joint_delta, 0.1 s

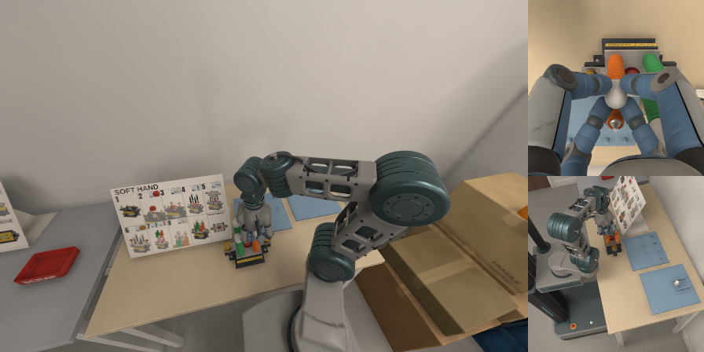R joints 26 -82 -18 129 0 68 9, 340 123 207, 1 1 -100, 68 73 1, 18, tips 0 -19 156, 19 0 158, 0 18 157, -18 0 158. Torso joints 588. Base. Camera 23 149 748, 74 -13 -67, -17 -99 0

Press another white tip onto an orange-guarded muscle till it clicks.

R500500499497501504500487t500499500i501500500m500501500r499500500 B500500500
